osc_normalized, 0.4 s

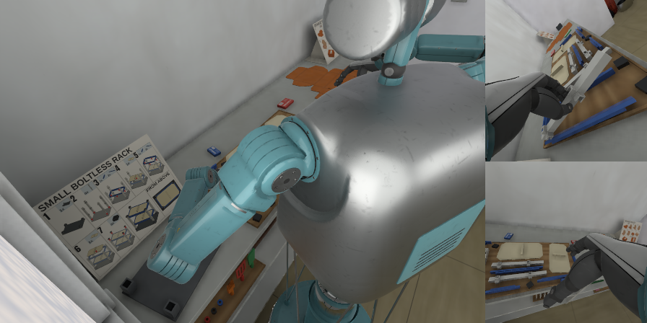R 412 -301 354, 8 39 -92, 99 -15 2, 96, tips 15 -12 123, 21 106 124, 4 106 125. L 419 208 87, 14 -5 -99, -64 76 -13, 16, tips 16 -48 121, 21 -78 125, 5 -79 125. Base. Camera -265 425 835, 70 -30 -65, -44 -89 -6

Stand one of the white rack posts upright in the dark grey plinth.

[0.000, 0.000, 0.000, 0.000, 0.000, 0.000, -1.00, 0.000, 0.000, 0.000, 0.000, 0.000, 0.000, 0.000, 0.000, 0.000, -0.080, 0.138, 0.148, 0.201, -0.257, 0.321, 0.86, 0.036, -0.042, -0.040, 0.010, -0.074, 0.005, -0.017, -0.047, 0.004, 0.000, 0.000, 0.000]
